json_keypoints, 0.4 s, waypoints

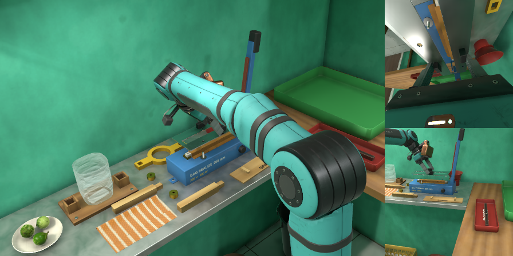R 554 -451 984, -20 -49 -85, 92 -38 0, 75. Camera 29 486 1656, 45 -72 -53, -87 -49 -7
{"arm": {"points": [578.3, -392.1, 1085.6, 509.9, -432.3, 983.7, 598.0, -468.8, 983.6]}}

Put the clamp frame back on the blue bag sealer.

{"arm": {"points": [586.2, -398.2, 1047.4, 522.3, -440.8, 945.6, 602.1, -473.6, 945.8]}}
